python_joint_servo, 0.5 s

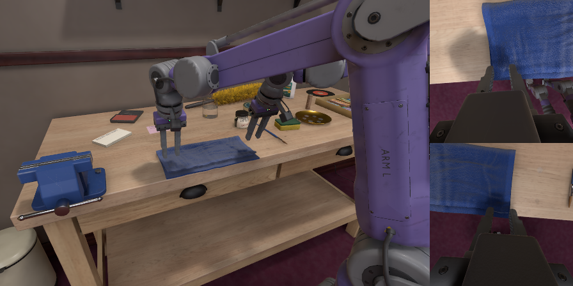R joints -36 3 105 -21 69 49, 406 57 968, 35 -6 -93, -16 -99 0, 26. L joints 18 12 102 7 72 -28, 477 317 947, 18 -2 -98, -15 -99 0, 26. Torso joints 271. Camera -99 538 1307, 74 -48 -47, -54 -84 1
right.servo_j([-0.622, 0.051, 1.831, -0.362, 1.197, 0.852])
right.gripper.move(0.026)
left.servo_j([0.310, 0.204, 1.784, 0.129, 1.262, -0.483])
left.gripper.move(0.026)
torso.move(0.271)

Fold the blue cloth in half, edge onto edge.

right.servo_j([-0.548, 0.200, 1.959, -0.245, 1.256, 0.747])
left.servo_j([0.327, 0.191, 1.937, 0.167, 1.215, -0.509])
